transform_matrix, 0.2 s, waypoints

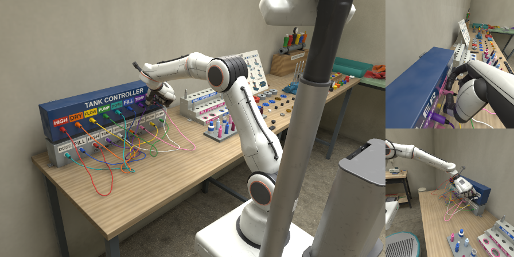R 843 -105 161, 50 7 -86, 11 -99 -1, 0, tips 23 53 154, 34 80 157, 9 64 89, -14 61 80, -31 59 73. Base. Camera -295 652 746, 66 -60 -46, -65 -76 6
matrix: 0.857 0.110 0.504 0.843 0.088 -0.994 0.066 -0.105 0.508 -0.012 -0.861 0.161; gripper: 0.000; thumb: 0.023 0.053 0.154; index: 0.034 0.080 0.157; middle: 0.009 0.064 0.089; ring: -0.014 0.061 0.080; little: -0.031 0.059 0.073
base: 0.000 0.000 0.000

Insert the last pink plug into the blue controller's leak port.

matrix: 0.857 0.125 0.501 0.844 0.106 -0.992 0.065 -0.103 0.505 -0.003 -0.863 0.162; thumb: 0.022 0.052 0.154; index: 0.026 0.081 0.157; ring: -0.015 0.061 0.079; little: -0.030 0.059 0.073
base: 0.000 0.000 0.001
